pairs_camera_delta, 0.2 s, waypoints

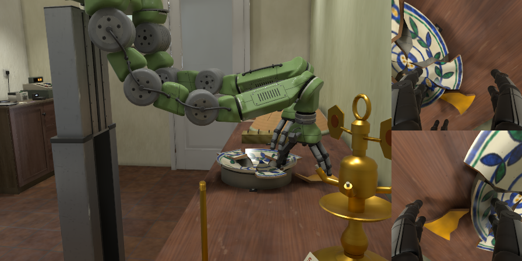R 328 117 1118, 4 95 30, -77 -16 61, 126, tips 19 -73 147, 18 73 147, -18 73 146, -18 -73 147. L 333 51 1251, -3 98 18, 87 -6 49, 126, tips 19 73 147, 18 -73 146, -18 -73 147, -18 73 146. Base. Camera 392, -3 -98 -19

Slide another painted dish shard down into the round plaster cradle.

R: position x=+0 y=+2 z=-1 rotation rx=-0.7 ry=+0.4 rz=-0.5 grip=-1 index index_x=+0 index_y=-3 index_z=+1 middle middle_x=+0 middle_y=-4 middle_z=+1 ring ring_x=+0 ring_y=+1 ring_z=+0 | L: position x=+13 y=+3 z=+4 rotation rx=-1.0 ry=+3.0 rz=+0.5 thumb thumb_x=+0 thumb_y=-1 thumb_z=-1 index index_x=+0 index_y=+0 index_z=+0 middle middle_x=+0 middle_y=+0 middle_z=+0 ring ring_x=+0 ring_y=+0 ring_z=+0 | base forward=+0 left=+1 turn_left=+0.0
